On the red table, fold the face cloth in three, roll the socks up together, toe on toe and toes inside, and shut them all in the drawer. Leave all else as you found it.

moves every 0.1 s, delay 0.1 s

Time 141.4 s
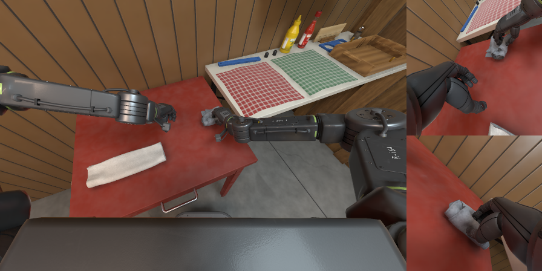C557 R512634354485593535463462585011t514532602i517555605m504555605r489551603l477552592e593574298 L466612332500600500468500405041t512487605i518434605m503434605r490434602l476432591e391538291 E500557

R491481516479496490500t500508497i500492498m500496499l500499500
R488482521478496490500r500498500
R487485525478497489500
R486489526478498489500i500493498
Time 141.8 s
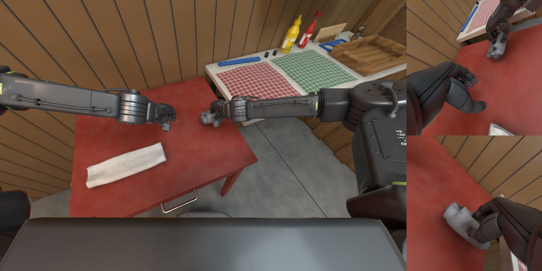C557 R510630358494599513456486589009t514532603i517554605m504553605r489550603l477551592e588561304 L466612332500600500468500405041t512487605i518434605m503434605r490434602l476432591e392538290 E500557

R486493527479499489500t500509497i500493498e445468522
R485497527479500490500m500497499
R485500528479500490500i500493498l500499500
R485504527479500490500
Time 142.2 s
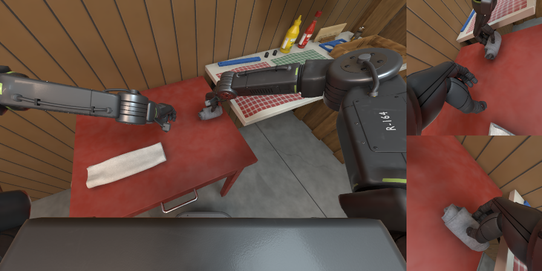C557 R506628367507599489455512589008t513532603i518553605m504553605r489550603l477551592e573550311 L466612332499600500468500405041t512487605i518434605m503434605r490434602l476432591e392538290 E500557

R484509525480499491500r500498499
R484513524482499492500t501510497
R487513518485499494500
R492510510i500493498m500497499
